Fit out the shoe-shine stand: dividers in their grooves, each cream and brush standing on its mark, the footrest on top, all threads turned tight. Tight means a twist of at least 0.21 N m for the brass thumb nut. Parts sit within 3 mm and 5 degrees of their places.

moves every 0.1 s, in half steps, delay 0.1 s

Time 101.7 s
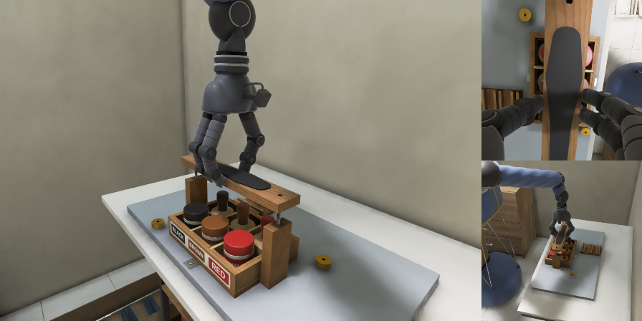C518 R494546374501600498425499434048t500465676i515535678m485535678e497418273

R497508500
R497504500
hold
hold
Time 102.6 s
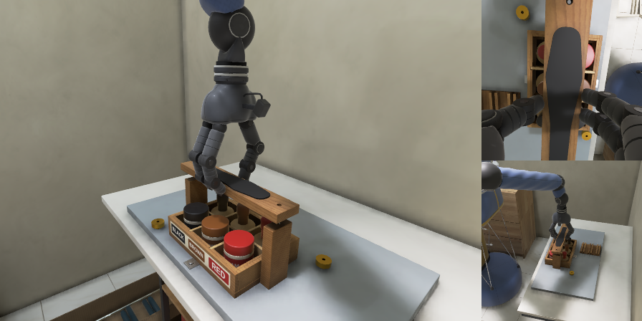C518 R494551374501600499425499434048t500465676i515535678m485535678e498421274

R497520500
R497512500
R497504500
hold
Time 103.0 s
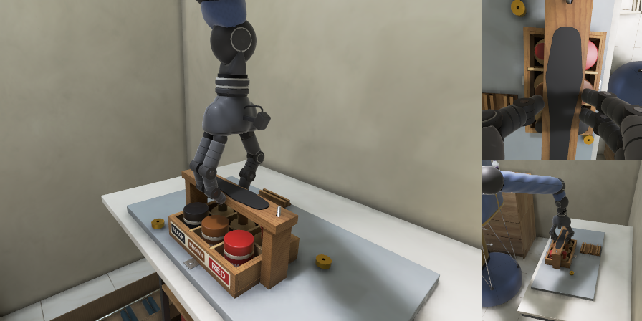C518 R494555374500600499424499435048t500465676i515535678m485535678e499424274

R497498500
hold
R497500500t500516496i500487497m500487497
Rt500505499i500496499m500496499
Rt500499500i500501500m500501500
Rt500498500i500502500m500502500
R498498501t500497500i500503500m500503500
R498490501t500496500i500504500m500504500
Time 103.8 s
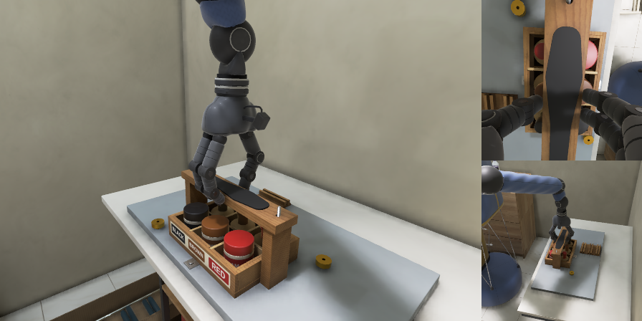C518 R494555374500600499424499435053t500462676i515537678m485537678e500424274

R497478500
R496458501t500497500m500502500e491478494
R501442502500496500500e485468493
R522438506499480498500
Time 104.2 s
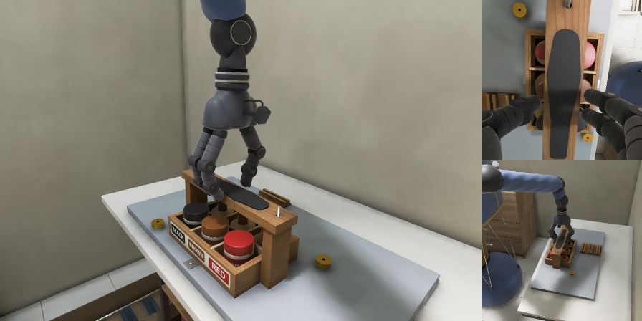C518 R494549374500600499424499435059t500459676i515541678m485540678e497419273

R547450510500462500500
R571482515500444500500
R587516513500432500500e499504526
R591534505500428500500e502510526
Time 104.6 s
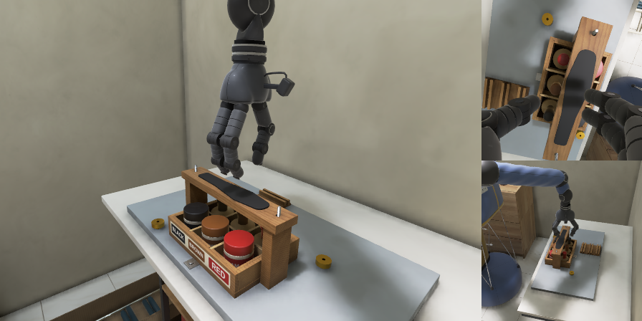C518 R506543376499600499449499414060t500458676i515541678m485541678e495416275

R588536492502424499500e505512516
R584536473500422497500e505510504
R580536456500422497500e508514491
R571540445502426499500e525540467
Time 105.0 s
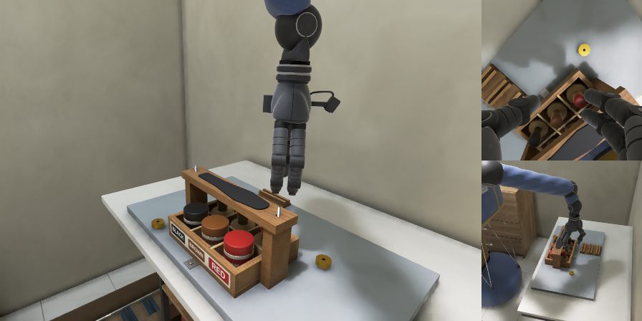C518 R525551373499600498502498400060t500458676i515541678m485541678e496418276

R565548443502434499500e541572448
R551564451500448497500e547594448
R534576462500460497500e546608458
R517572480500476497500e540608470
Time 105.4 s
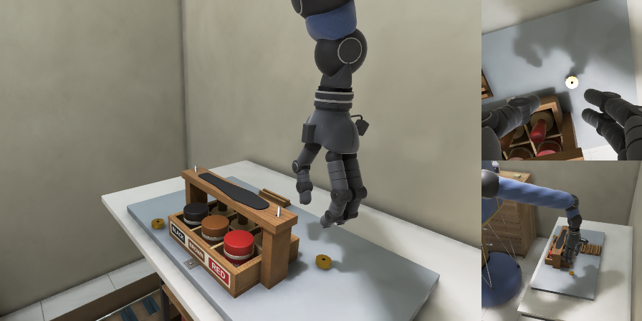C518 R537563362499600499545500411060t500458676i515541678m485541678e505435266

R506562491e528582487
R499542498e516550501
R497524500e508526504
R497508500500500500500
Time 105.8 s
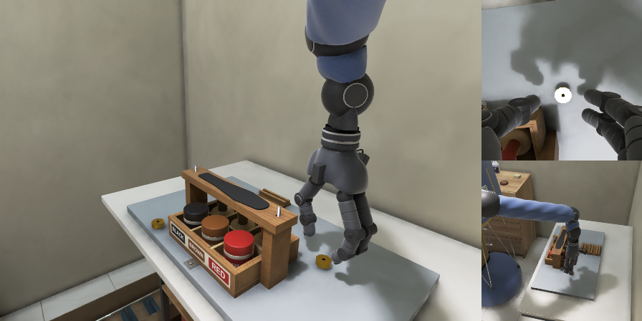C518 R539575360500600499551499414060t500458676i515541678m485541678e508446264

hold
hold
R498504501t500504500i500496500m500496500e504516499
R497510502502500499500t500505500i500495500e508528497
